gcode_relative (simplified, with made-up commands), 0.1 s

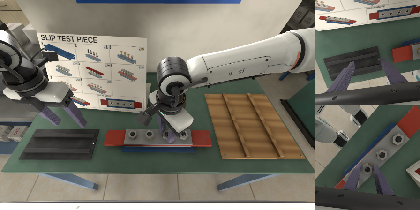R 354 -32 868, 0 0 -100, 82 58 0, 38. L 375 292 914, 0 0 -100, -8 -100 0, 80. Base. Head 0 53. Camera 144 0 1309, 61 0 -80, 0 -100 0

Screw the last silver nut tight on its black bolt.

T1 G91 G1 X0.1 Y0.3 Z-0.1 A0.0 B0.0 C1.8 S38.3
